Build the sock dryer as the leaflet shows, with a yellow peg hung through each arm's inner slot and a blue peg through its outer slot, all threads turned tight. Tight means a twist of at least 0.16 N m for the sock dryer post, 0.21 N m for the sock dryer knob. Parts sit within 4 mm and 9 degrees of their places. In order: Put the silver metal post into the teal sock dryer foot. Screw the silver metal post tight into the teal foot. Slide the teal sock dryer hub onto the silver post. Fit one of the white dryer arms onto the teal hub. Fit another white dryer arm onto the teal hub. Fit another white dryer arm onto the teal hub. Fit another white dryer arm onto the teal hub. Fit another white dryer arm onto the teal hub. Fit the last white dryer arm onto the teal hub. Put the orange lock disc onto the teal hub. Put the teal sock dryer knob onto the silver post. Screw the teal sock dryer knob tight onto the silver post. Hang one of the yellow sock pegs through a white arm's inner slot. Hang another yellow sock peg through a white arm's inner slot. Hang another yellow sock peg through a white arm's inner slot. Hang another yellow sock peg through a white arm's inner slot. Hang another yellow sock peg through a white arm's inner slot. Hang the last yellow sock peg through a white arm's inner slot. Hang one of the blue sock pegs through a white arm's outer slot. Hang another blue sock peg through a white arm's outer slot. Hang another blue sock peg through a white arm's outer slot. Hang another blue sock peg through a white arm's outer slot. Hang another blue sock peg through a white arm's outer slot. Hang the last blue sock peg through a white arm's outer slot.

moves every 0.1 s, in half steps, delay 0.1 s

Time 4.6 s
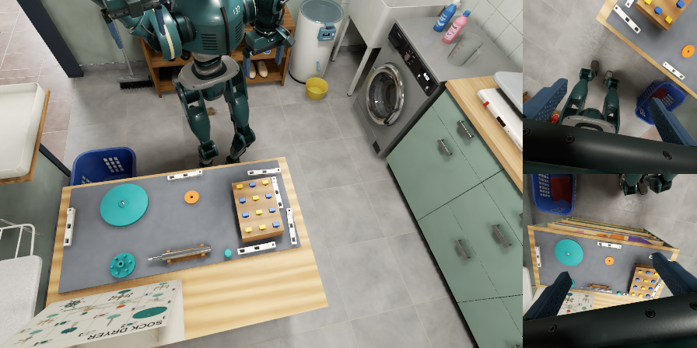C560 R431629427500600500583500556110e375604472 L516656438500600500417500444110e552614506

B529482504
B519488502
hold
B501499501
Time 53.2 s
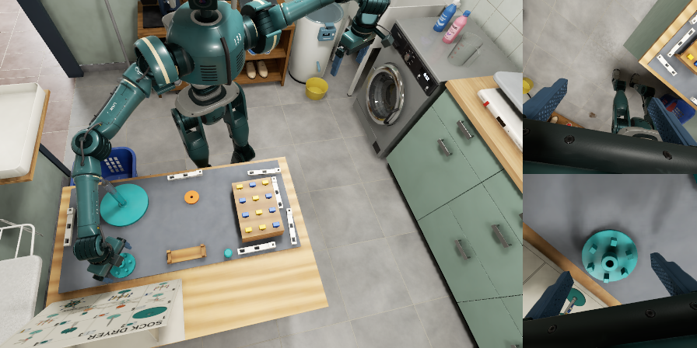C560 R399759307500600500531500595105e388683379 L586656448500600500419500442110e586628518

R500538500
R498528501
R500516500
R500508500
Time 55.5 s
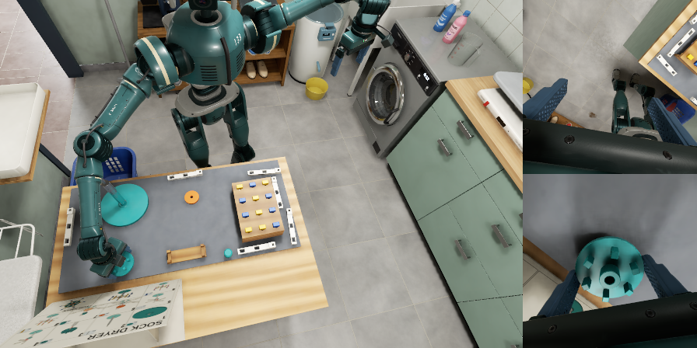C560 R398761308500600500531500595084e388685379 L586656448500600500419500442110e586628518

R497410568506496509500
R498402581509494511500
R497396588508494510500
R498394591507494508500
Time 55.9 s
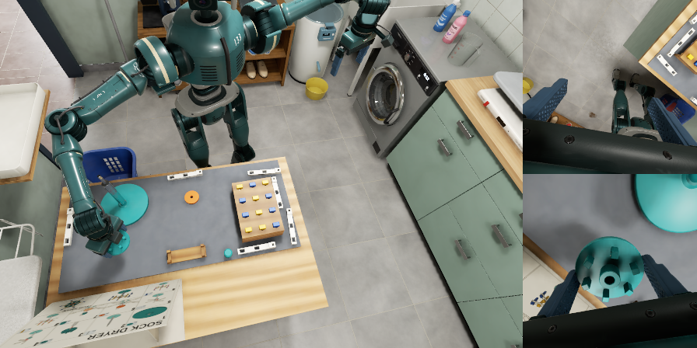C560 R398740323493600503528500596084e372672388 L586656448500600500419500442110e586628518

R500396591506494504500
R502398590502494499500
R502406590500494494500
R503416587497494488500
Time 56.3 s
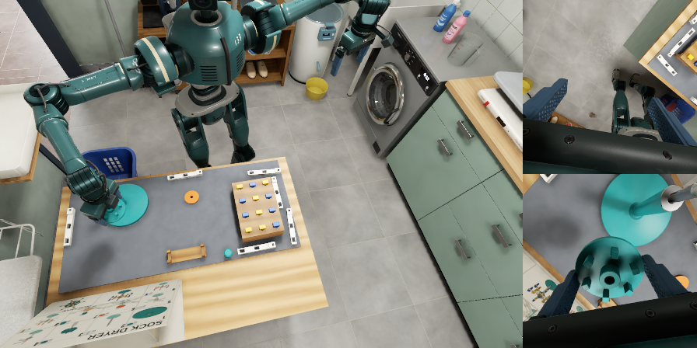C560 R398717343491600503523499597084e360661401 L586656448500600500419500442110e586628518

R504432578495494487500
R504448569495494489500
R503472550499496492500
R502492532
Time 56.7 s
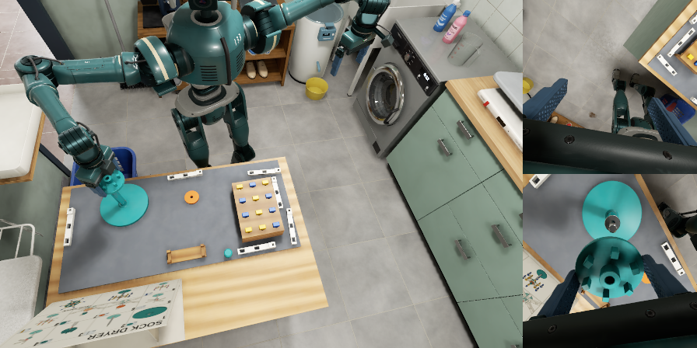C560 R399704360499600499519501598084e353652418 L586656448500600500419500442110e586628518

R500500515
hold
R500498500
hold
hold
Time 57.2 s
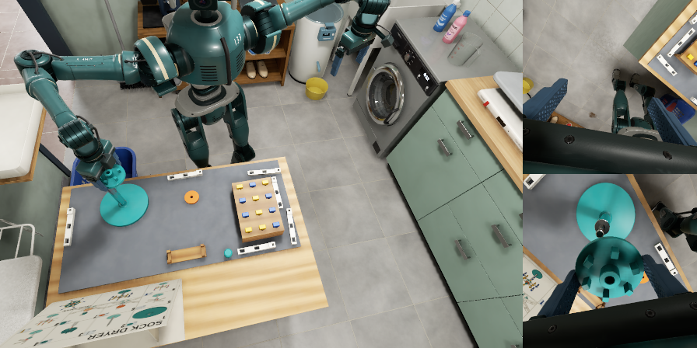C560 R399704363500600500519500598084e352651422 L586656448500600500419500442110e586628518

hold
R487500501
R474500504
R459500506e492498529
R453500506
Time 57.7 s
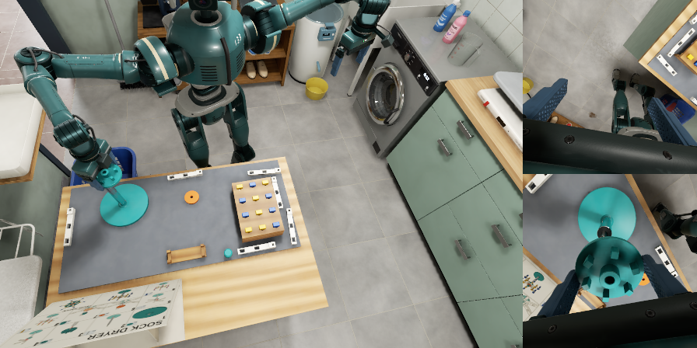C560 R395704363500600500519500598084e351650424 L586656448500600500419500442110e586628518

R464506506
R477512503
R489508500
hold
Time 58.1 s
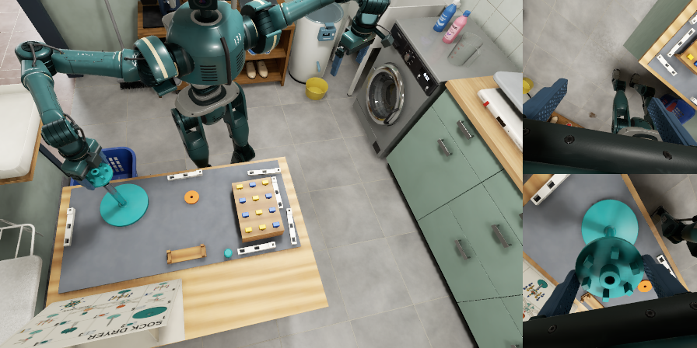C560 R387705364500600500519500598084e350649430 L586656448500600500419500442110e586628518

hold
R501500502
R501504502
R500510500
R499512498
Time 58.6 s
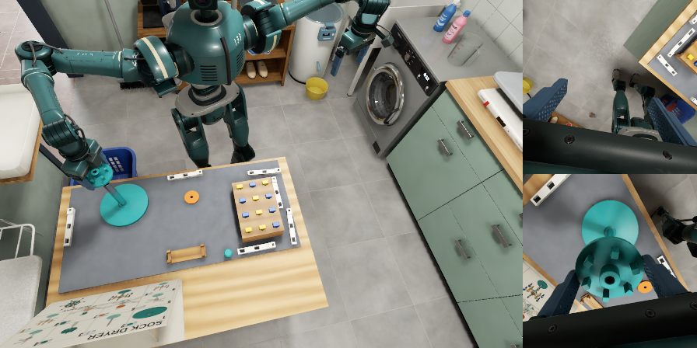C560 R387706364500600500519500598084e350649430 L586656448500600500419500442110e586628518

R500510500
R500510500
hold
R500502500
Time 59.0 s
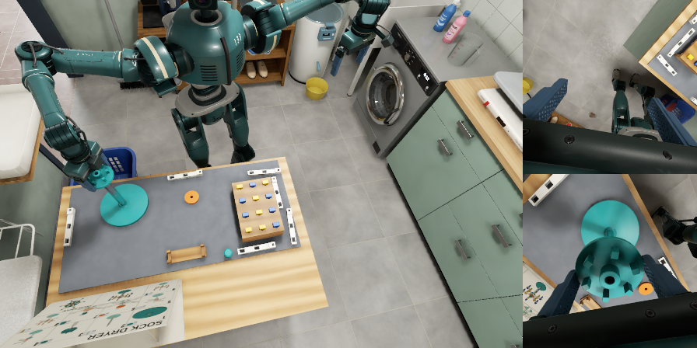C560 R387708364500600500519500598084e350649430 L586656448500600500419500442110e586628518

hold
hold
R500510500
R500522500
R501532497
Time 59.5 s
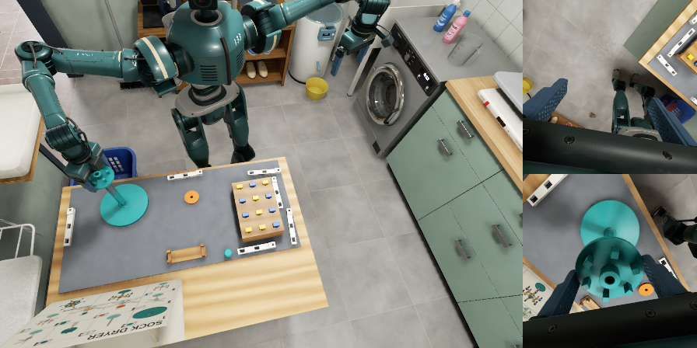C560 R387710364500600500519500598084e350649430 L586656448500600500419500442110e586628518

R499536498
R499532498
R502526499
R502514499
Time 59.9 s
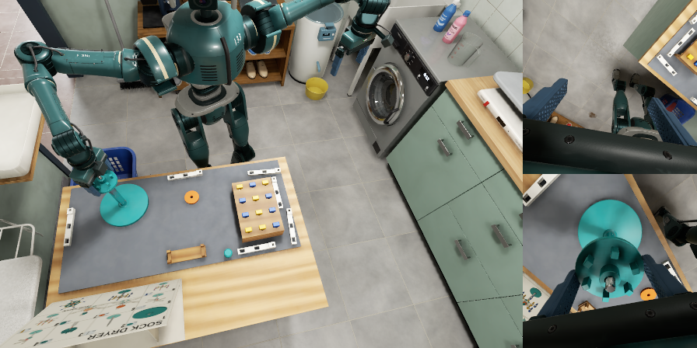C560 R387717364500600500519500598084e350649429 L586656448500600500419500442110e586628518

R499504498500500500516
hold
hold
hold
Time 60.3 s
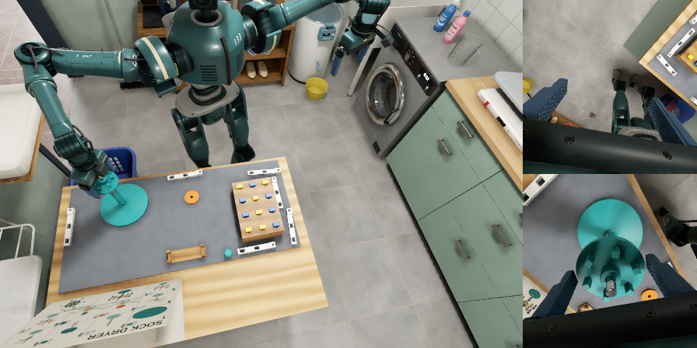C560 R387719364500600500519500598098e350649428 L586656448500600500419500442110e586628518

hold
hold
R500476500e498506505
R500450500e497502510
R498434501e497500510
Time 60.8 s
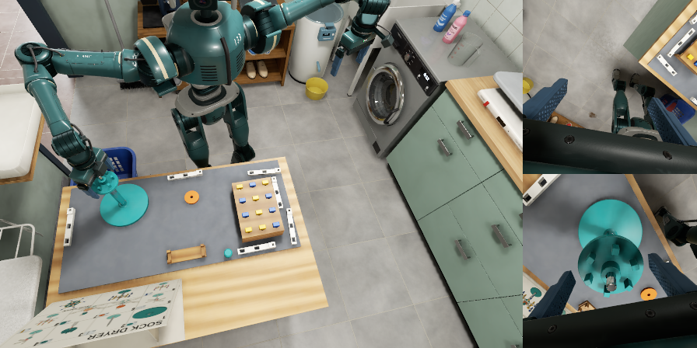C560 R387715364500600500519500598100e350650429 L586656448500600500419500442110e586628518

R496428502500502500460
R486436497500510500460
R474452495502518499460
R465468495506526498460
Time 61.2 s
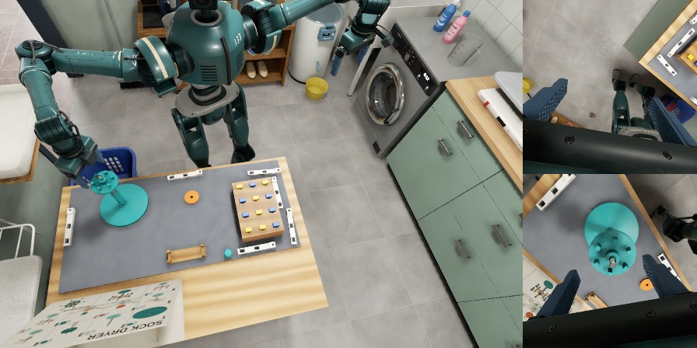C560 R385700364500600500524500597081e350649430 L586656448500600500419500442110e586628518

R458480493510530498461
R453492491511532500500
R453502491511534500500e502502488
R453512491509536501500
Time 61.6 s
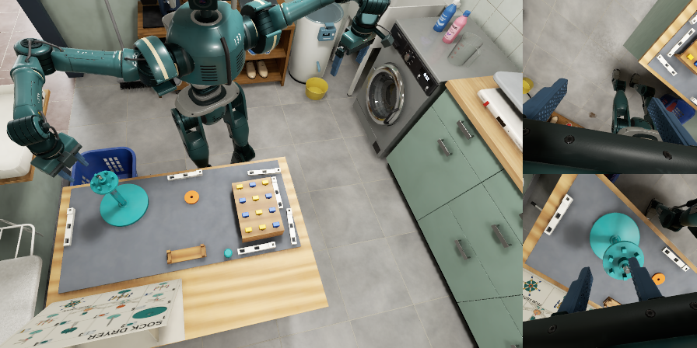C560 R375697362502600507546493589045e350647430 L586656448500600500419500442110e586628518

R451522490508534503500
R451534490506534504500
R452544487503534503500
R452560487500534504500
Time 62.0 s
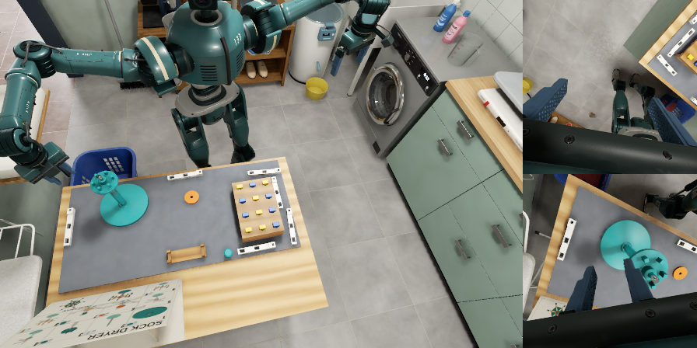C560 R365703360503599512568490572037e351647428 L586656448500600500419500442110e586628518

R452576487496534506500
R451592485493534505500e499514492
R451604485491536506500e498522486
R452610483489536505500e500524483
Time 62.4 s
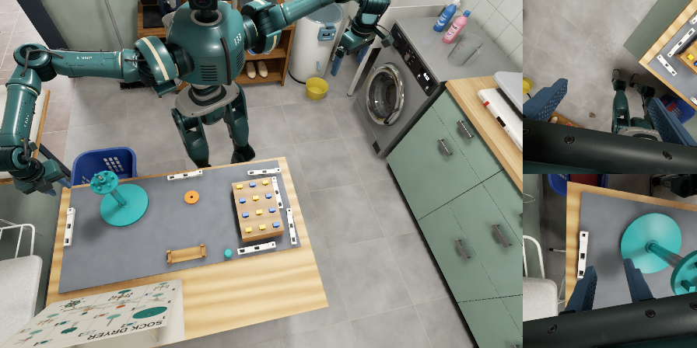C560 R354721357502600508585494552037e351649426 L586656448500600500419500442110e586628518

R452610483489534505500
R455604486491530504500
R461596488493528503500
R473578492496520502500
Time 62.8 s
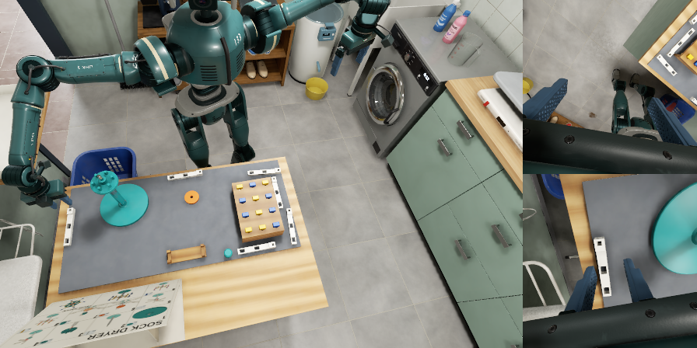C560 R343745354500600501596499529037e352654420 L586656448500600500419500442110e586628518

R484556493498512501500
R492530497498506501500
hold
hold
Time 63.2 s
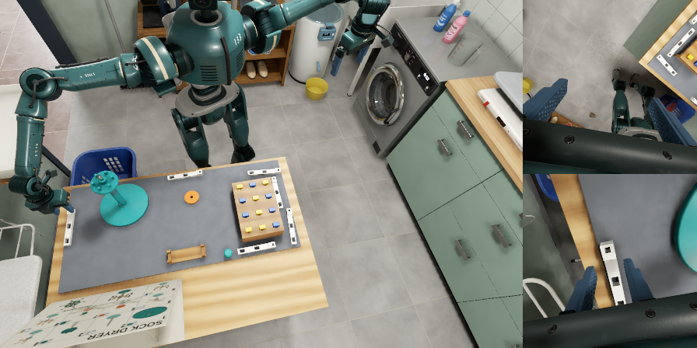C560 R340755353500600500598500521037e354658414 L586656448500600500419500442110e586628518

hold
R500512500
R501526502499502498500
R501536502
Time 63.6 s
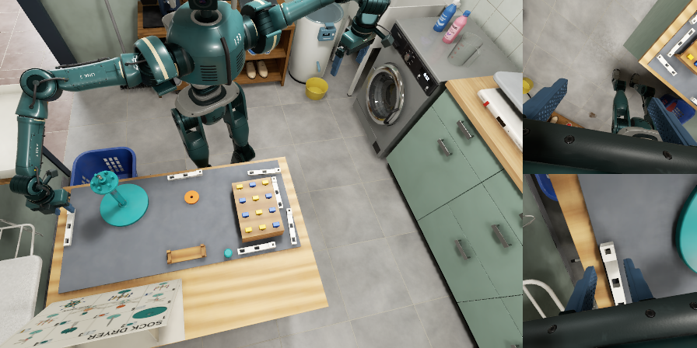C560 R340757353500600500598500521037e354659414 L586656448500600500419500442110e586628518

R501540502500502500500
R499534503
R500524500
R500512500
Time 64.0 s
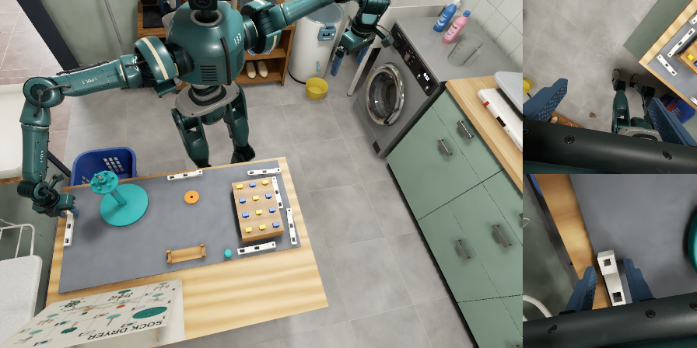C560 R340765353500600500598500519037e355661409 L586656448500600500419500442110e586628518

R500506500
R500502500
Re497504503
R500500500500500500462
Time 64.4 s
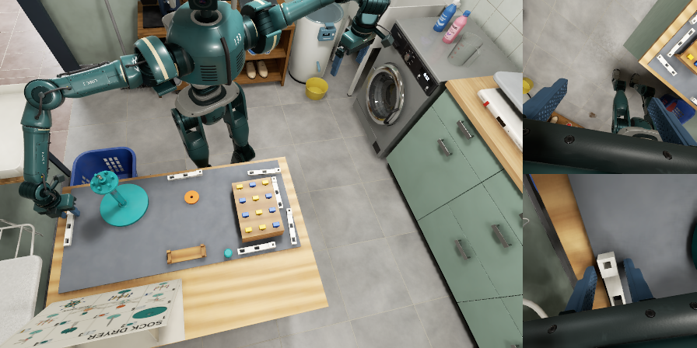C560 R340766353500600500598500520037e356662408 L586656448500600500419500442110e586628518

hold
hold
hold
hold
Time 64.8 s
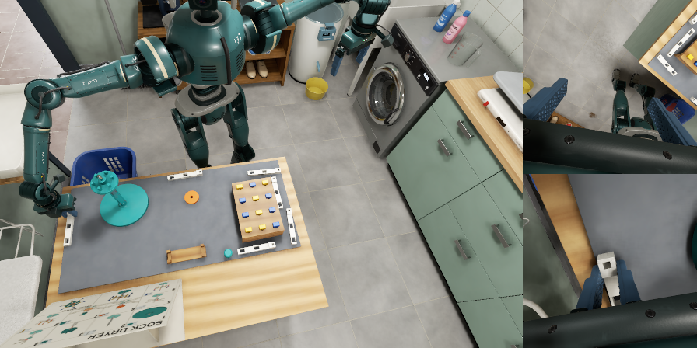C560 R340766353500600500598500519019e356662409 L586656448500600500419500442110e586628518

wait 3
R500478500
R500456500
R499448503
R501452502
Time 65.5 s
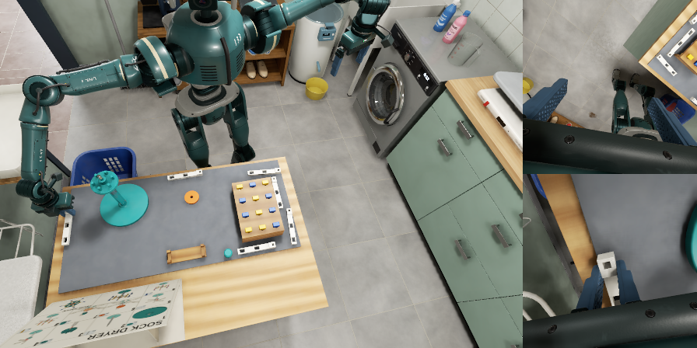C560 R340761353500600500598500519019e354660411 L586656448500600500419500442110e586628518

R500472500
hold
hold
hold
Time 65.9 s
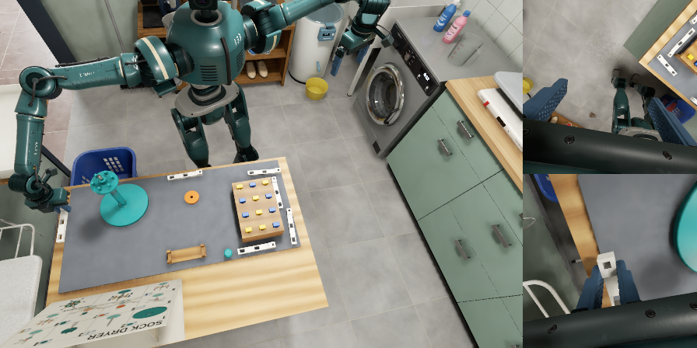C560 R340755353500600500598500519019e353658415 L586656448500600500419500442110e586628518

hold
B502504495
B505512488
B508520480
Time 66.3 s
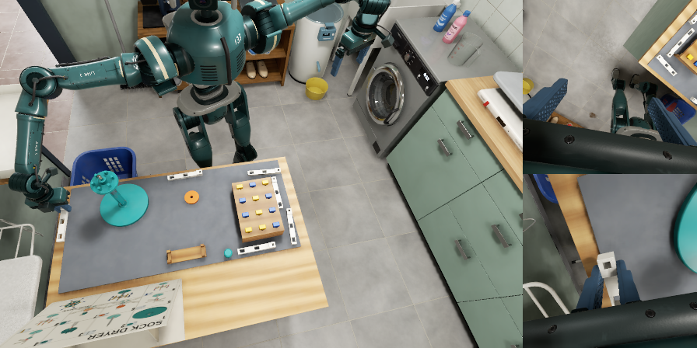C560 R339755355500600500598500518019e354658415 L586656447500600500418500442110e586628518

R503496501 B511525473
B512528469
B513529468
B512528470
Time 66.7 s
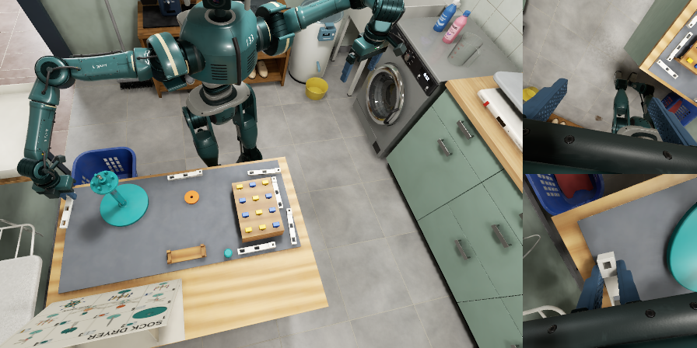C560 R341755368500600500599500510019e359658427 L595656439500600500414500450110e599628510

B510524475
B508518481
B505511488
B502505495
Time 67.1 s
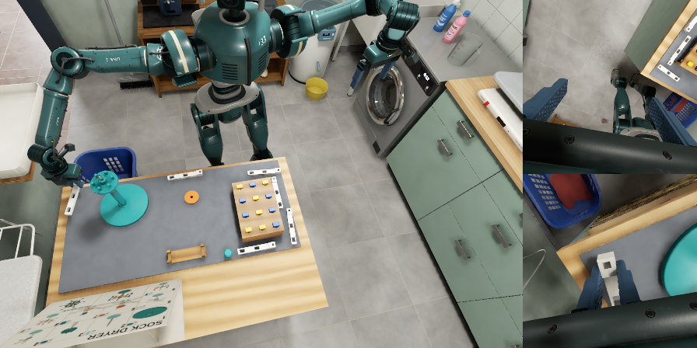C560 R343755380500600500600500503019e366658437 L602656432500600500410500456110e612628502

B501505495
B502512488
B504521479
B506527474
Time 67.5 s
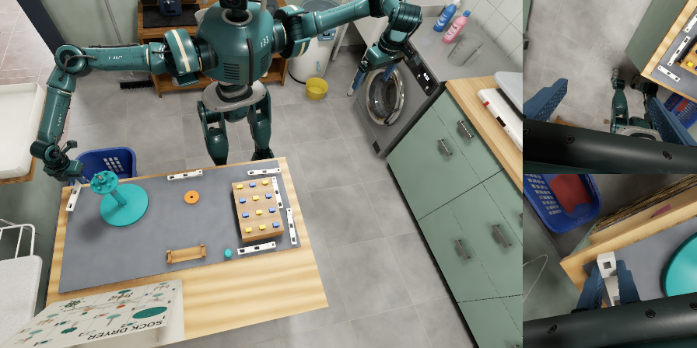C560 R344755385500600500600500500019e368658441 L603656429500600500409500459110e616628499

B507530471
B507530470
B507529471
B506525475
